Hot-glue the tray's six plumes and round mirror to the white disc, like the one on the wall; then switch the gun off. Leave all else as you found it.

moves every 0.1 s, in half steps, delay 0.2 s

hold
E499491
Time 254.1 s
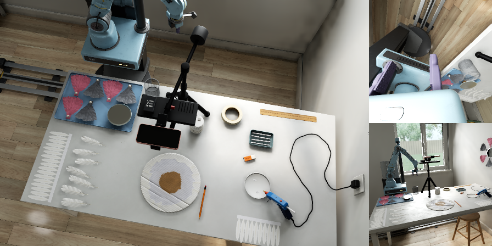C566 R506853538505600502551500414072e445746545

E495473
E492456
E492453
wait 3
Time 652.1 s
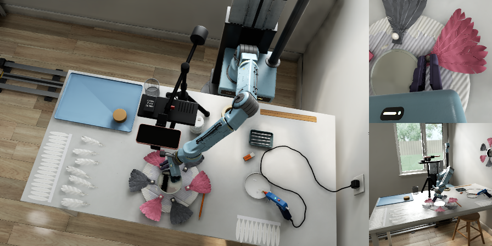C566 R483899367425564483478500598009e581830418

hold
hold
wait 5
R499504503
R499502503500502500507
R500500504
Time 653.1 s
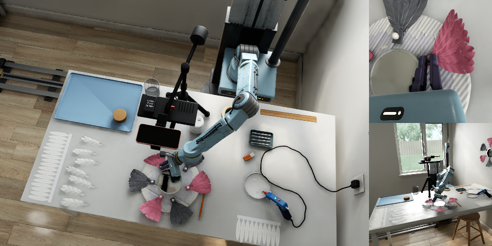C566 R483899367425564483478500598007e582831418

R500500506500500500511
R498498507
R500494506
R513472506
R530450506500502500507
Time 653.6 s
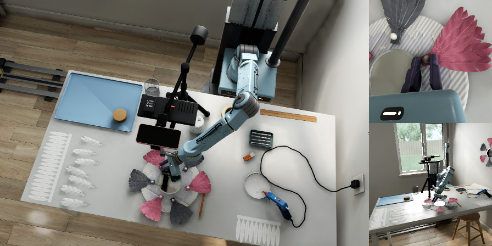C566 R483899368425564483478500598020e582830418

R559448503496506500500
R583462498491510499510
R598474494489514500500
R606482491487518501512
R612486491487520499500
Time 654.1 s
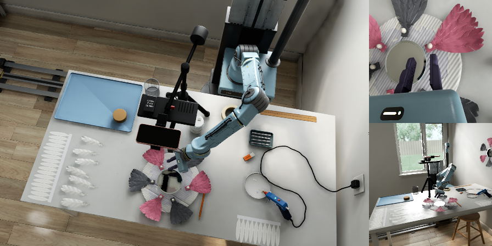C566 R495889369424563484482504598033e594821420

R609486492487518499511
R608486491487516499500
R611490487487514501509
R610492485485512499500
R611494481485506499506e587516524
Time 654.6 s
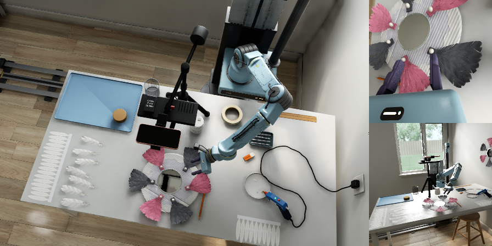C566 R524884367423562488498517599053e620821423

R610496479485502499500
R608500475485498499503
R606500470483494500500
R606504468483490500503
R606508463481484501500
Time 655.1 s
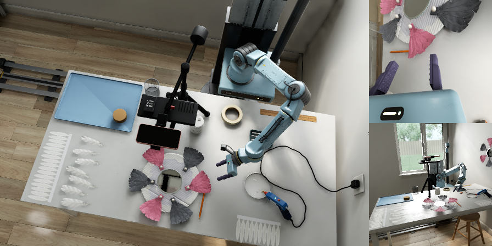C566 R555883361423561482503531595069e643824430

R605508462481480501500e563526531
R605510460481478501500e558530529
R605512455481476501500e554532529
R604514453481472501500
R604514453479470502500
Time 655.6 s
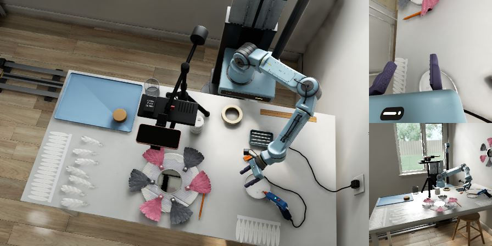C566 R584884351427555460489547587072e660830438

R603514456479470502500
R602514454479470502500
R602514454479470502500
R597514458482472503500
R577510466485478501500
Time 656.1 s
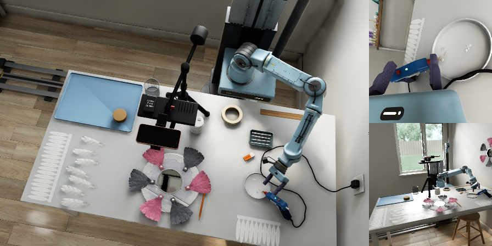C566 R612888338441544432466562570072e672841445

R553506477489484500500
R528502489
R509500496498496501500
hold
hold
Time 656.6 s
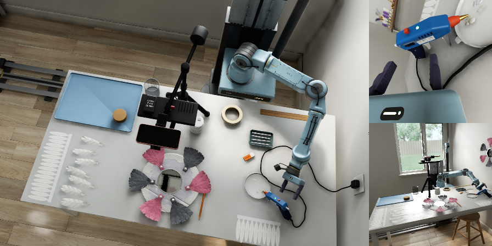C566 R631890330454534418454569555072e677851448

R496516478
R491532454
R485538444
R482530449
R481524456
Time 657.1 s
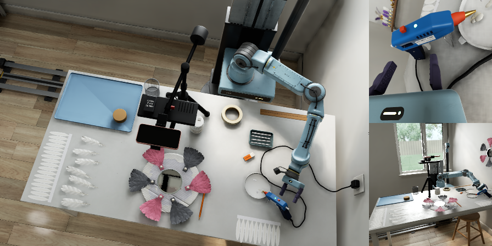C566 R630894325454534418454569555072e675855443

R484516463500500500491
R493508475
R501502487500500500485
R507498495
R503498497500500500490
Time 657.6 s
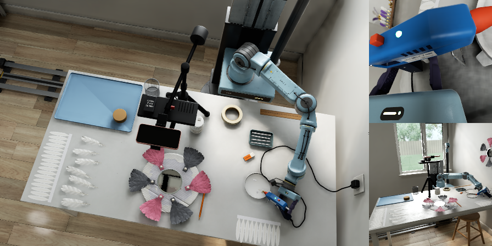C566 R625900314454534418454569555063e666862434

R503496497500500500490
R502496495500500500490
R504496494503500501490
R504494494503500501490
R504494494501500502490
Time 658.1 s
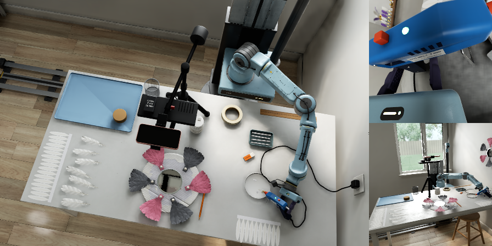C566 R627898313454534418454570555051e665862433

R503496497500500500490
R502498499500500500490
R502500499500498500490
R502500499501498502490
R500502500503500501490
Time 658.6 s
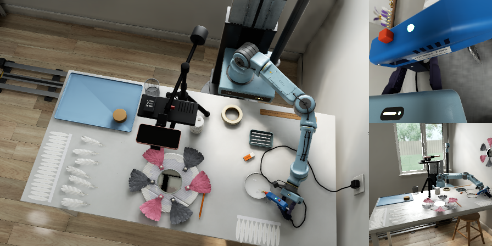C566 R628897312454534418454570555045e664862433

hold
hold
R500502500501500502510
R500502500501500502503
R500498500
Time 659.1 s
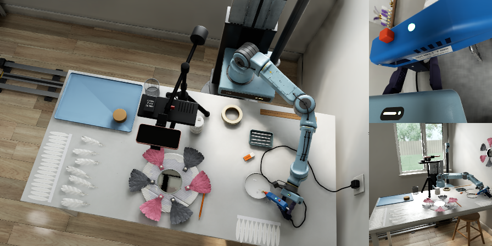C566 R628897312454534418454570555044e664861433

R498474501
R496444500e499462503
R480422499499502496500
R463418497498506494492
R439418498497508493500
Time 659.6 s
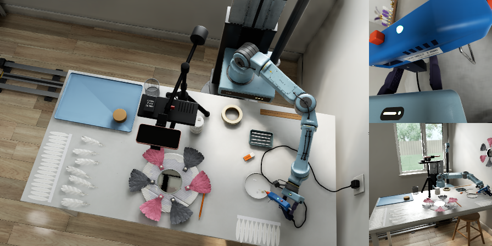C566 R627891312454534418453569555052e664858433

R428422498496508491496
R421422496494510490500
R423422495494510490500
R423422495496508489500
R424422497496508489500
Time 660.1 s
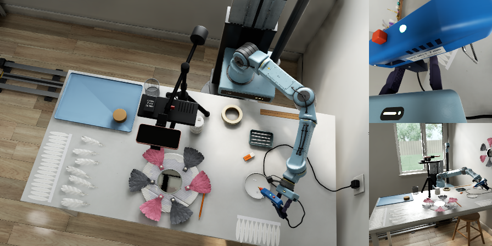C566 R611870311451535420463574555049e655840431

R419428497494510490500
R417432496494510490500
R410442494494510490500
R405452494491508488500
R397470495491508488500
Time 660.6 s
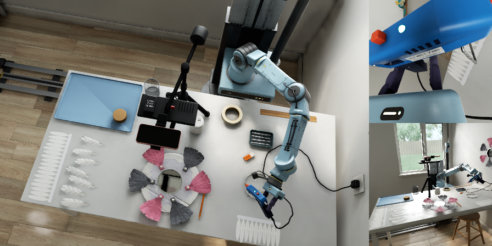C566 R589850310447536423476580554050e640825428

R395484495492508490500
R396506493490506491500
R396524493490506491500
R402540495491504493500
R408554495490504495500
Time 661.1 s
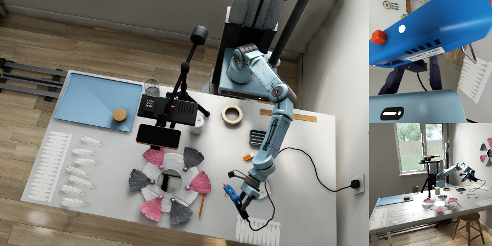C566 R561843308445536424488586549050e620821423

R414562494490504495500
R419568495492502495500
R418570497492502495500
R417570496490502495500
R421568494490502497500
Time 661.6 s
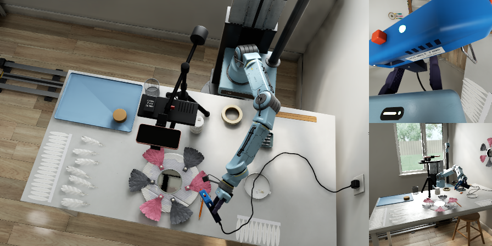C566 R537858307445532423495591542050e604828417

R426564496492502497500
R441550497494502496500
R461532498
R480516499497500499500
R494506500
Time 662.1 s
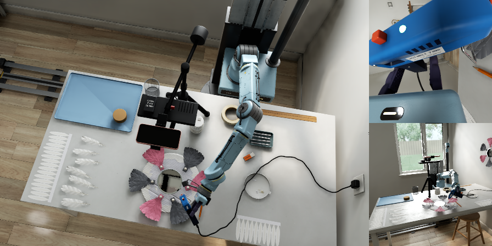C566 R516875306444528422499594535050e587842413

hold
hold
hold
R500516500
R500532500
R500534500
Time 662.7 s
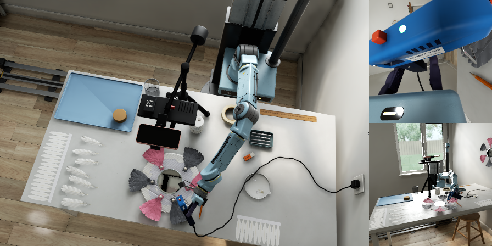C566 R514878306444528422500594534050e585845413

R500524500
R500514500
hold
hold
R500500500500500500490
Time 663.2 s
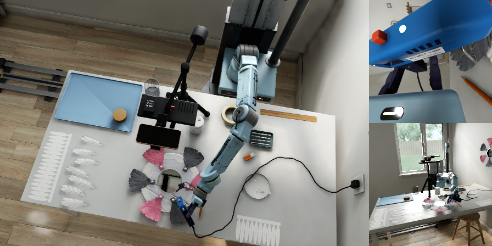C566 R514885306444528422500594534050e585850412

hold
hold
R500500500500500500490
hold
hold
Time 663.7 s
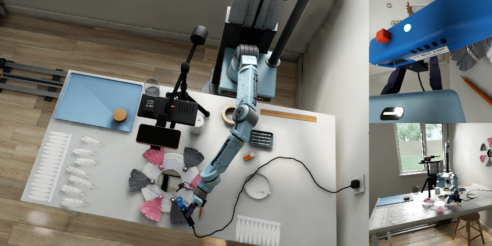C566 R514885306444528422500594534047e585850412

R500498500500500500503
hold
hold
hold
R501498502500500500492
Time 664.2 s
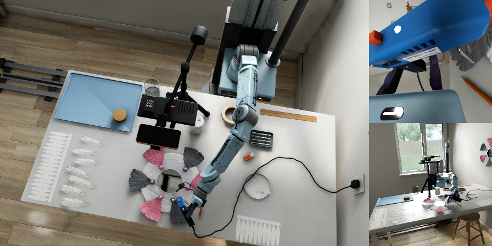C566 R514885306445528422500594534053e585849412

R506486510
R513474523
R525474542e535428514
R535488557e544420519
R538504560e546436519
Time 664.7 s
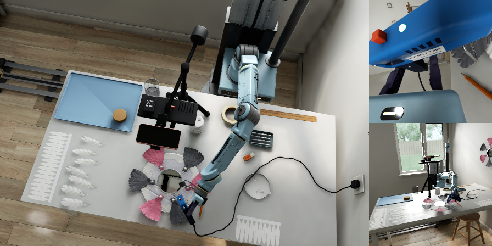C566 R515882308445528422500594534049e587844413

R534518555500502500507e539456513
R525522542e527474509
R516516530501500502504e519486505
R506510517
hold
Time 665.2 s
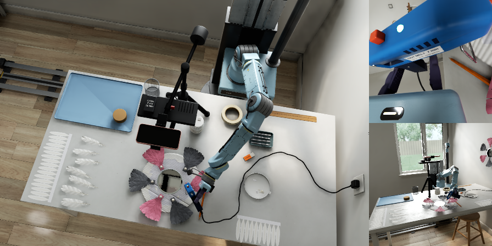C566 R524883322444528422500594533051e598829417

hold
hold
R500500500500500500490
hold
hold
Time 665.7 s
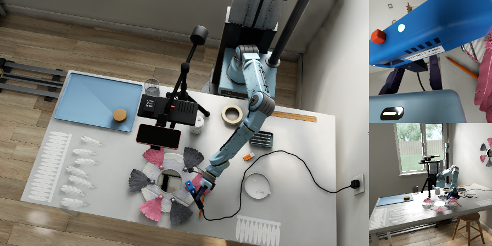C566 R525885324444528422499594534050e599828417

hold
hold
R500498500500500500510
hold
R500498500500500500493
R499498503500500500490
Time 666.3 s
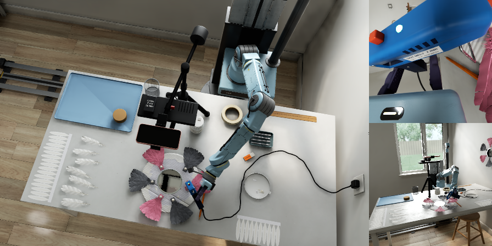C566 R525885324444528422500594534058e599828417

R495486510
R489474521500500500492
R475476542
R467488558500500500492
R464506563
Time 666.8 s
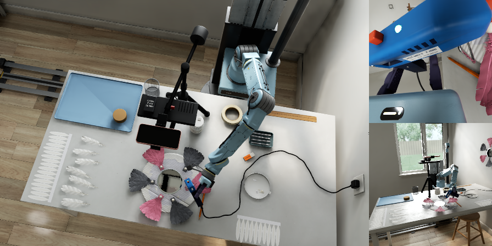C566 R523881328444528422500594534051e598825419

R470518556
R474522544
R483516528500500500506
R491508514
R498502505
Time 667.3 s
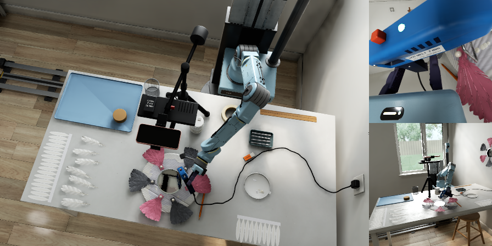C566 R515884342444528422500594534050e591817423

hold
R500500500500500500490
hold
hold
R500498500500500500490
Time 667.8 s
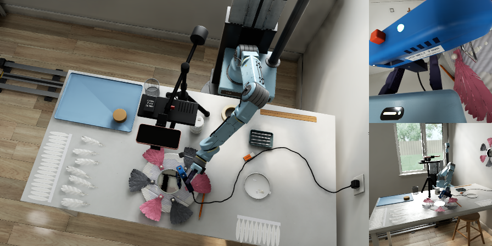C566 R514885343444528422500594534049e590817423

hold
R500500500500500500503
hold
hold
R500498500500500500492
